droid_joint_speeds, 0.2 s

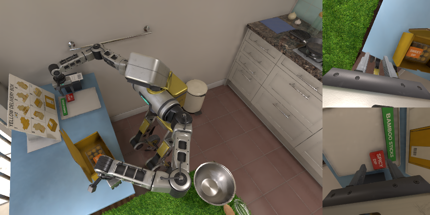R joints 101 78 -108 77 94 -84 -80, 417 -532 72, 0 1 -100, 98 -20 0, 60. L joints 101 49 -93 102 98 -94 54, 445 217 154, 0 0 -100, 2 -100 0, 38. Torso joints 349. Base. Camera 438 531 1057, -38 -46 -80, -80 61 3

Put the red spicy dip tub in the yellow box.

[-0.07, 0.00, -0.01, -0.12, 0.02, 0.08, -0.12, 0.45, 0.00, 0.00, 0.00, 0.00, 0.00, 0.00, 0.00, 0.65, 0.000, 0.000, 0.000, 0.00]
